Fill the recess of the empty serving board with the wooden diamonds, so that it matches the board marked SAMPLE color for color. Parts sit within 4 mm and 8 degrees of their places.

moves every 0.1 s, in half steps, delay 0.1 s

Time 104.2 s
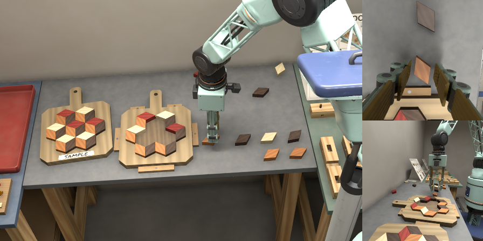C550 R504860536500600500489500401047e555683484

R500530500
R500530500
R502518499
R500508500
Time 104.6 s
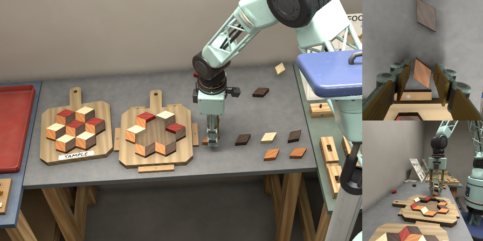C550 R504865536500600500489500401047e553685486

hold
hold
R500500500502500499478
hold
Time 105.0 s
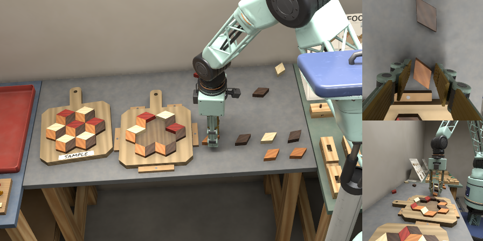C550 R504866536500600500489500401047e553686486

R500500500500500500500
hold
hold
hold
hold
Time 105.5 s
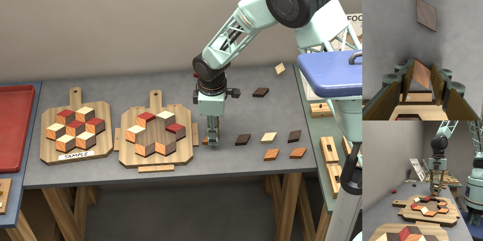C550 R504866536500600500489500401033e553686486

hold
R500476500
R497456499500502500500
R488454503500516500500
R477472508499530498500
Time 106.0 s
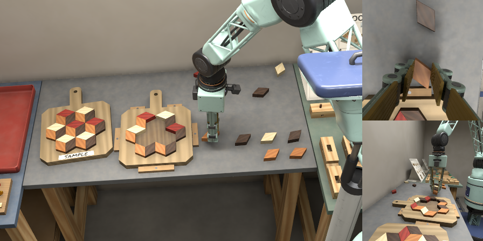C550 R503859536499600501484500401033e555682483

R467478511499534498500
R461480513500536500500
R459482514501536502500
R459488514501536502500
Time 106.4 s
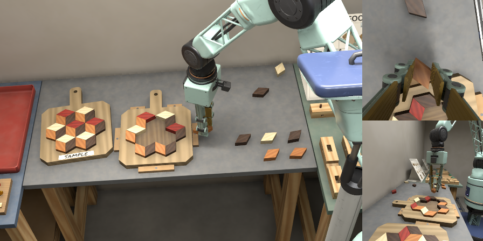C550 R495854539501600500458500409033e553684483

R459492514501534502500
R455498515501534502500
R455500515501536502500
R455502515501536502500
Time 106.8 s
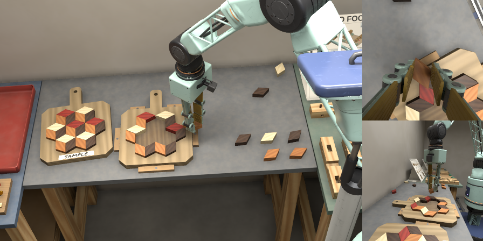C550 R486853542501600500435501424033e548687484

R456500513501536502500
R456500516501536502500
R457502515501534502500
R456500513499534503500
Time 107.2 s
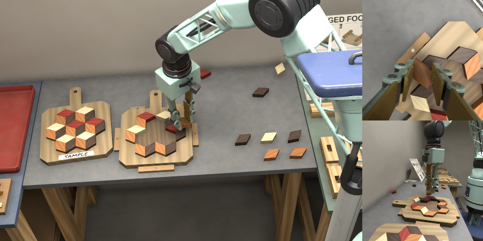C550 R476853545501600500417501444033e542692486

R456502513501536502500
R455504515501536502500
R455506515501534502500
R457508515501534502500
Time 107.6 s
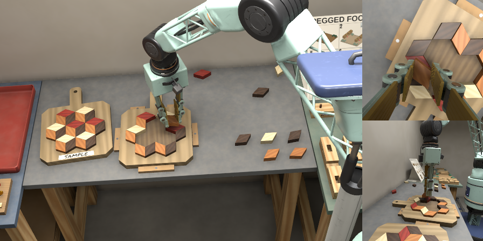C550 R467854548501600499405501468033e537697488

R459510514501536502500
R463508512501534502500
R469508510502528503500
R478506507502520503500
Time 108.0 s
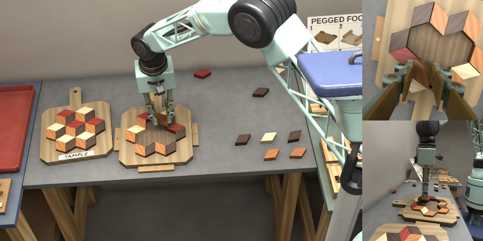C550 R459856551501600499400501490033e533702490

R488504503501510502500
hold
hold
hold
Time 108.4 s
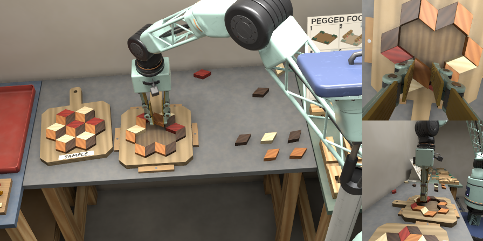C550 R457856551500600500400500497033e531703490

R498506501501500490500
R496514500500500478500
R491522501501500471500
R492522503502500473500
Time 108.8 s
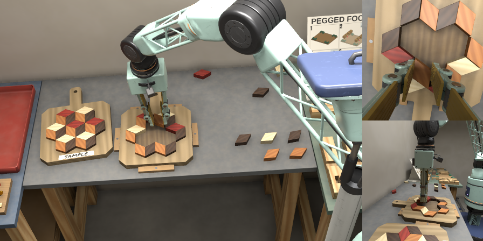C550 R456859551512599499401512497033e524710491

R496518505503500482500
R503512508503500493513
hold
R502502503
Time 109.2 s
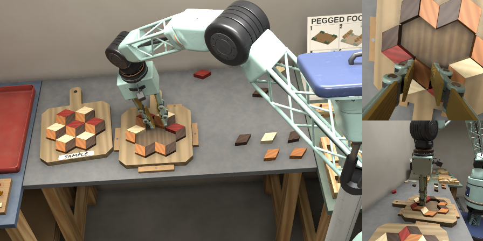C550 R456861552520598501402520498034e519716492

hold
hold
hold
R503500501
R511500502
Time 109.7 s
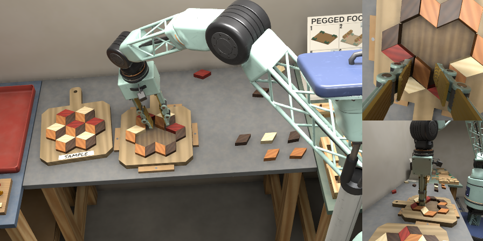C550 R456862552520598501402520497047e519716492

R518500505
R513500506
hold
R503500501499500498500
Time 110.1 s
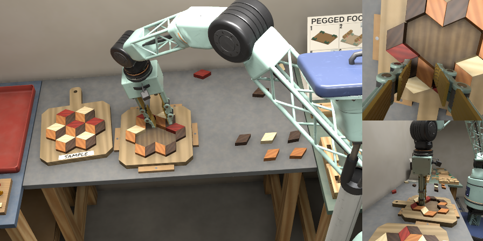C550 R459862553519598501402519497047e521714492

hold
hold
R496496500500500507500
R493492500499500517500
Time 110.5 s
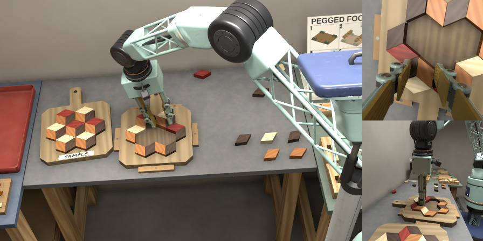C550 R458861553518598500402518497047e522714492

R503476498500500526500
R521466496500502531500
R551468491500514522500
R576480489499528510500
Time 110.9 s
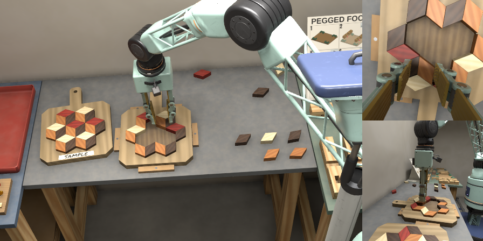C550 R461857553502600501400502499047e530704491

R590492485498536501500
R599494484499536498500
R599500484498536497500
R601498483498536497500
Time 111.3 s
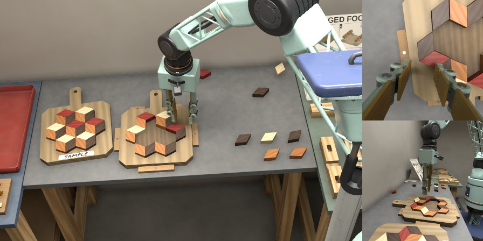C550 R484855549499600501404499528047e547690488

R601500483498536497500
R601500483498536497500
R599500484498536497500
R601498483498536497500
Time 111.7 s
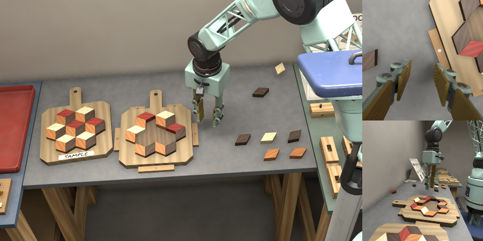C550 R505855546499600501415498553047e559683487

R601498483498536497500
R601500483498536497500
R601500483498534497500
R601500483498534497500
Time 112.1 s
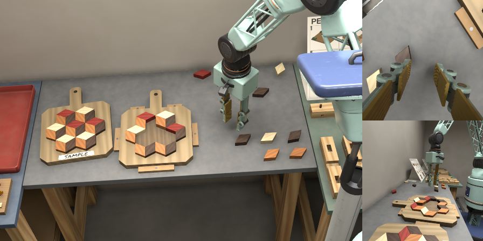C550 R527855543498600500432498573047e571676485

R599500484500536496500
R599500484500536496500
R601500483498536497500
R599504484498536497500
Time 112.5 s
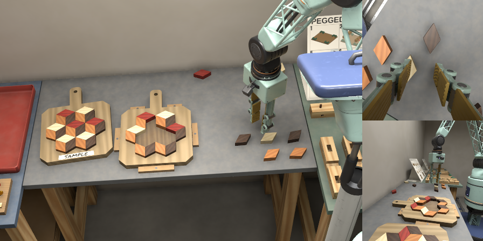C550 R549855539498600501454498589047e583671484

R595512485498536494500
R586520486498534494500
R567522490500528496500
R550518492500520496500
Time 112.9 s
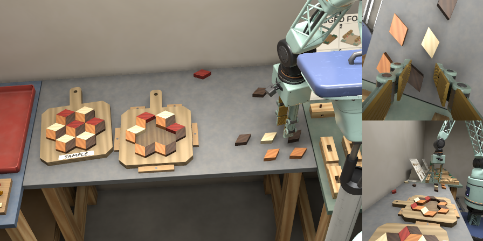C550 R567858536498600500478499597047e592670485

R526512496500510496500
hold
hold
hold
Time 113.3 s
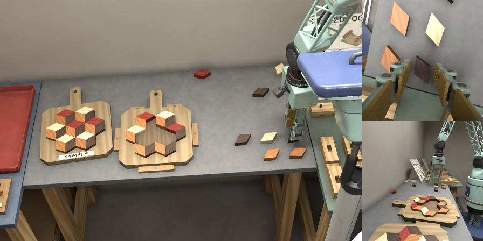C550 R570860536500600500482500598047e592670486

R501516502
R500530504
R500532504
R500518500
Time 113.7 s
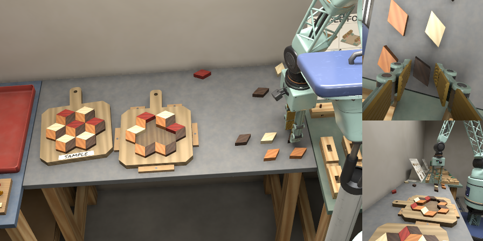C550 R570865536500600500482500598047e590673491

R502508499
R500502500
R500500500
R500500500500500500478
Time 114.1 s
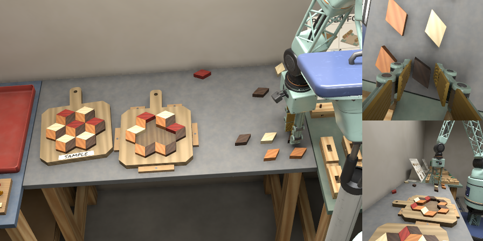C550 R571866536500600500482500598047e590674491

hold
hold
hold
hold
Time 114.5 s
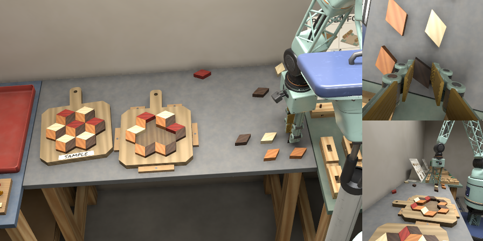C550 R571866536500600500482500598033e590674492

hold
R500476500
R496454500
R469444503500496500500
R437454509500494500500
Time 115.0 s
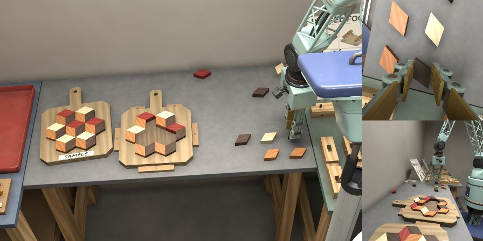C550 R568858536500600501481499598033e592670485

R413468512497492499500
R403482514498490501500
R395496514499490503500
R394498513500492504500
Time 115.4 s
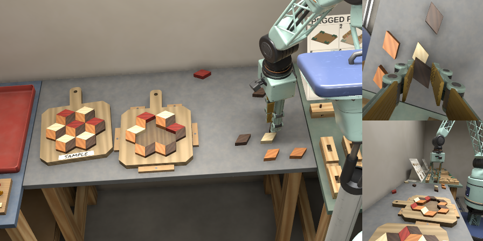C550 R551853539502600500475501597033e585670482

R395502514500492504500
R395502514500492504500
R394502515500490504500
R395502514500490504500
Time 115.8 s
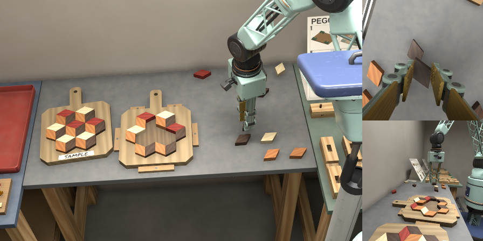C550 R526853542502600500469501595033e569676484

R394502513500492504500
R394502513500492504500
R395502514500490504500
R395502514500490504500
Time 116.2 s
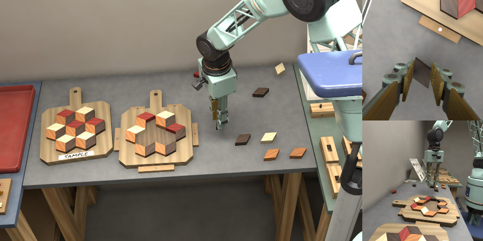C550 R506853544502600499463501593033e560681485

R395502514500492504500
R395502514500492504500
R395502514500490504500
R395502514502490503500
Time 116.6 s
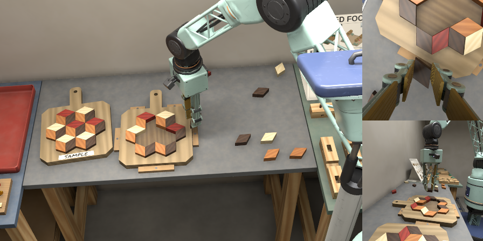C550 R481853548502600499456502590033e545691488

R395504514503492505500
R395504514503492505500
R402508513500490504500
R409514513500490504500
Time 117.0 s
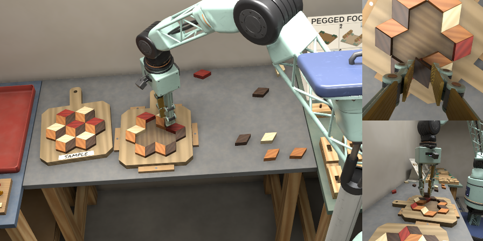C550 R460853550502600499451501587033e533701489

R427516511
R445514507502496503500
R470508505
R489506502
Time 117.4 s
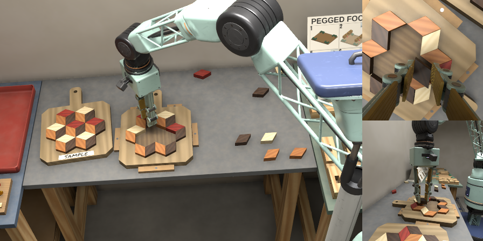C550 R447856552502600500448501585033e525709490

hold
hold
R503504498513500509500
R506508494523500514500
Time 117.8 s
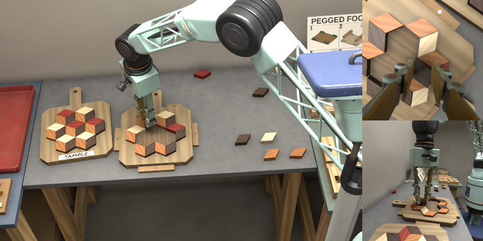C550 R447857552499600503448497585033e526707489

R507506496520498513500
R502508503507498503500
R499510510487500491500
R495510510479502485500
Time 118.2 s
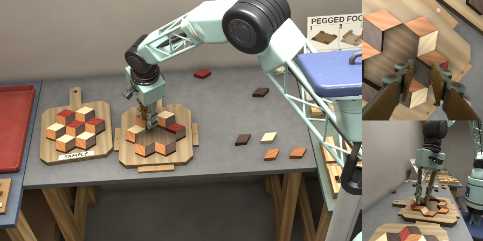C550 R448858552493599511447488584033e529702485

R497512502495502489500
R498512494519500497500
R499506491529500501500
R498506494523500499500
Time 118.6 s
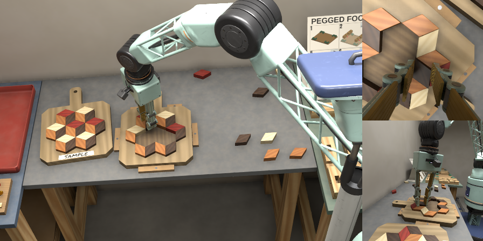C550 R448861552499599515448487584033e525705485

R500504496512500500500
hold
hold
hold
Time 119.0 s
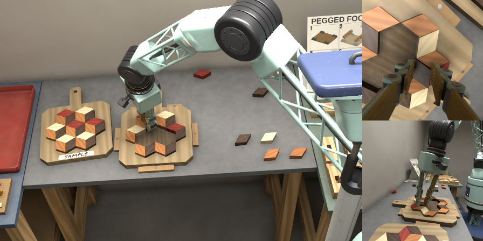C550 R448861552499598520448482583033e524704482

R500500500500500500513
hold
hold
hold
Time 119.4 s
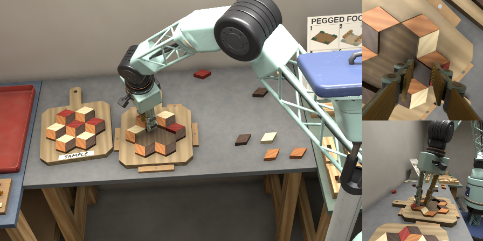C550 R448861552499598520448483583046e524704482

R498500501
R496500509
R497500518
hold
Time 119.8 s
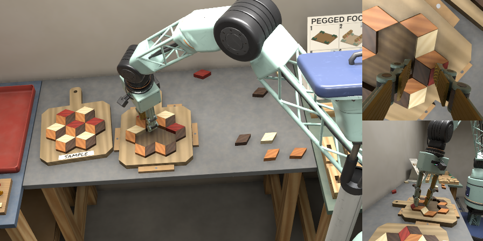C550 R447861554499598520447483583047e524705483

R499500506
hold
hold
R504498495496500498500
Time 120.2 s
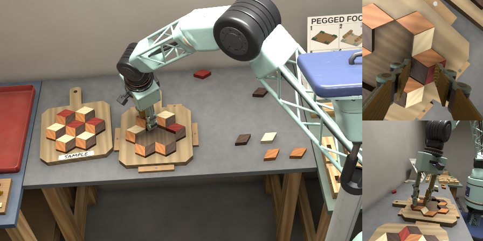C550 R447861554499598520448483583047e524705484

R507492493491500494500
R511480495483502487500
R519470497476502484500
R545476493479494492500
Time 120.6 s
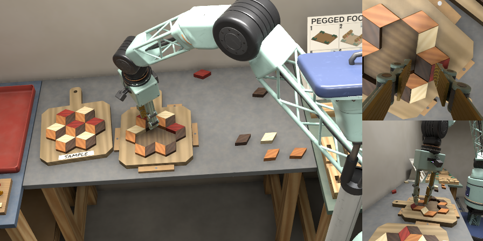C550 R450857553507599509447496585047e524708487

R575486483487484501500
R595490478493480507500
R601496476493480507500
R604498477494482506500
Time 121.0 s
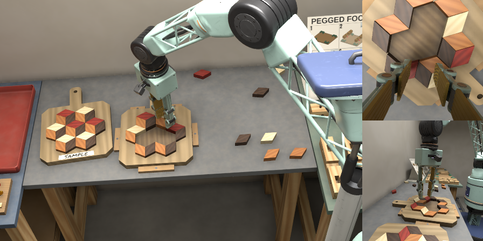C550 R465855550503600503438499578047e533700487

R604498477493482504500
R605498476494480502500
R604500477496480498500
R602500473498480497500
